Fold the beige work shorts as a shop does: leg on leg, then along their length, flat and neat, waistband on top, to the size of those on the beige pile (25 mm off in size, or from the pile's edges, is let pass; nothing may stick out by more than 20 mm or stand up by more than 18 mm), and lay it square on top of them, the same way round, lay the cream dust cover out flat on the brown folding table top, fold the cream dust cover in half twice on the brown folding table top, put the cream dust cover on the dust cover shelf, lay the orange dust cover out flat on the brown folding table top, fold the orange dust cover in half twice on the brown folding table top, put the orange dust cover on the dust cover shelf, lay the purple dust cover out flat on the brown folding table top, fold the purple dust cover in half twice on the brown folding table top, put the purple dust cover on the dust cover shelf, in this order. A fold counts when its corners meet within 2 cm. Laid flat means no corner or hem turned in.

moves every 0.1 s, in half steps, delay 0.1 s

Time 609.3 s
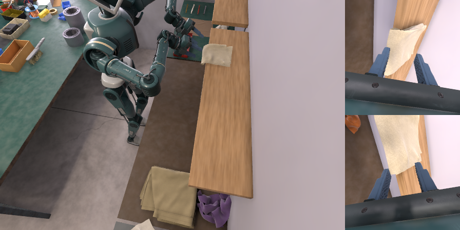C559 R538684461587548505549413490048e477664384 L543684489582549471549413491048e499647579

R503530498499500494500 L503532501500500496500
R510522497 L508524498501500497500
R511514498 L510514497
R507506500 L508506498
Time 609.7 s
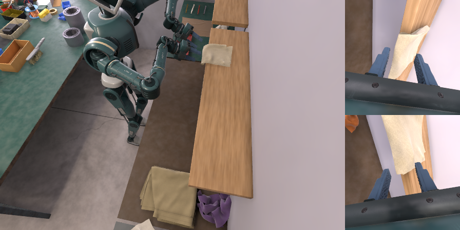C559 R539689460589546505546412491048e477667383 L544689489583547471547412492048e500651579

R503502501
hold
hold
R502504499499500498512 L503504501500500500512
R506510499 L506508499499500498500
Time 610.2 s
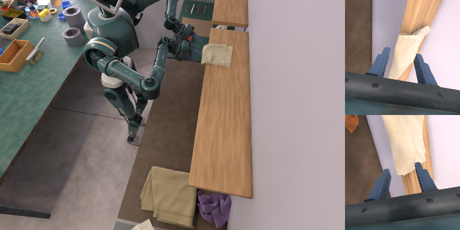C559 R540689461589546505546412491049e477667383 L544690489583547471547412492048e500651579

R512514497 L511512498
R515514498499500498500 L514514496499500498500
R517512497 L519512496501502497500
R520510495501500497500 L520510495501502497500
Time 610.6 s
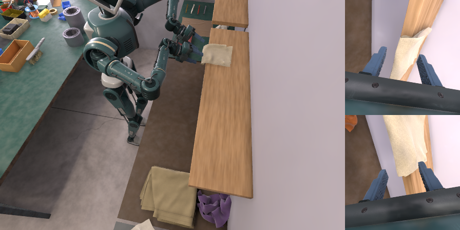C559 R542692460589545505545411492060e477669384 L547692488584546471546411492060e501653578

R520508495501500497500 L522510494499500498500
R520508495 L522508494499500498500e504500491
R523508496499500498500 L521506497
R522506494 L520504495499500498500
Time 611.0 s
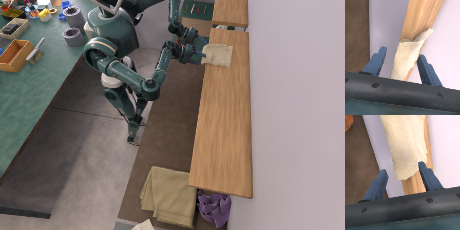C559 R547694459590543505544410491060e477671384 L552694487585545471544411492060e501654577

R519504496 L520504495
R517502497 L517502497
R513502499 L512502497
R509500499 L508502498
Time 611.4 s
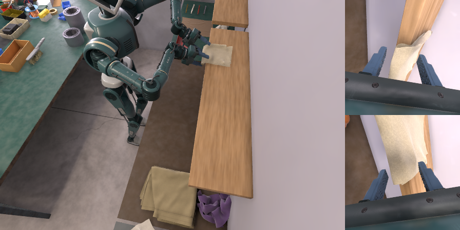C559 R551695458590543505543410492060e478671384 L556695486585544470544410492060e502655576

R504500500 L504500500
R502500499499500498500
R500500500
hold
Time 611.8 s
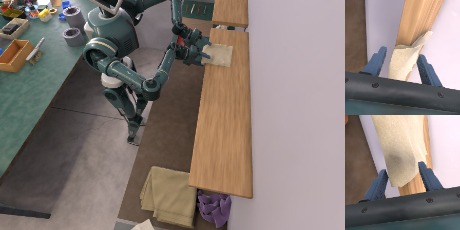C559 R552695458590542504543410492060e478671385 L557695486585544470544410492060e502655576

hold
R498498501500500500460 L500500500500500500460
R498496501500500500460 L501498502500500500460
R498494501500500500460 L501496502499500498460
R498496501e501492502 L498496501499500498468
